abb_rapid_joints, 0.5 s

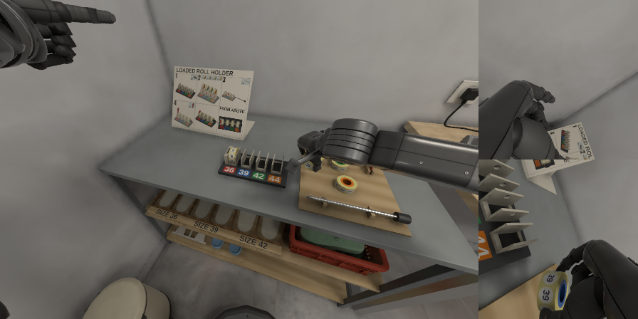R joints 108 35 -92 110 -130 74 -133, 574 -93 916, 28 -26 -92, 86 48 13, 33, tips 15 14 124, 16 80 125, 6 44 64, -10 41 57, -21 40 52. L joints 150 70 -89 132 47 -107 159, 442 361 1267, 100 -5 -8, -5 -100 5, 72, tips 15 12 123, 15 -105 124, 6 -44 75, -10 -40 66, -21 -39 60. Torso joints 179. Base. Camera 165 22 1266, 71 20 -67, 23 -97 -4
T_ROB_R: MoveAbsJ [107.7,35.0,-92.3,110.1,-129.9,73.7,-133.0], vmax, fine, tool0;
T_ROB_R: g_MoveTo 33.0;
T_ROB_R: Set_thumb [15.2,14.1,124.3];
T_ROB_R: Set_index [15.8,80.3,125.4];
T_ROB_R: Set_middle [6.1,43.9,64.2];
T_ROB_R: Set_ring [-9.7,41.2,57.0];
T_ROB_R: Set_little [-21.4,40.1,51.8];
T_ROB_L: MoveAbsJ [150.2,69.7,-89.3,132.2,46.9,-107.1,159.2], vmax, fine, tool0;
T_ROB_L: g_MoveTo 71.7;
T_ROB_L: Set_thumb [15.1,12.3,123.0];
T_ROB_L: Set_index [14.9,-105.3,123.7];
T_ROB_L: Set_middle [6.0,-43.6,74.7];
T_ROB_L: Set_ring [-9.6,-39.9,66.4];
T_ROB_L: Set_little [-20.9,-38.5,60.3];
Set_torso [178.5];
Set_base [0.0,0.0,0.0];

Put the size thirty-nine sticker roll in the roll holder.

T_ROB_R: MoveAbsJ [104.1,32.3,-84.4,104.9,-125.7,68.1,-120.8], vmax, fine, tool0;
T_ROB_R: g_MoveTo 18.5;
T_ROB_R: Set_thumb [16.2,32.4,121.3];
T_ROB_R: Set_index [17.1,62.6,122.5];
T_ROB_R: Set_middle [6.1,44.4,63.4];
T_ROB_R: Set_ring [-10.6,42.8,55.7];
T_ROB_R: Set_little [-21.5,41.3,51.2];
T_ROB_L: Set_thumb [15.0,12.0,123.1];
T_ROB_L: Set_index [15.3,-105.6,124.2];
T_ROB_L: Set_middle [6.2,-43.5,74.7];
T_ROB_L: Set_ring [-9.6,-39.9,66.9];
T_ROB_L: Set_little [-20.7,-38.5,60.1];
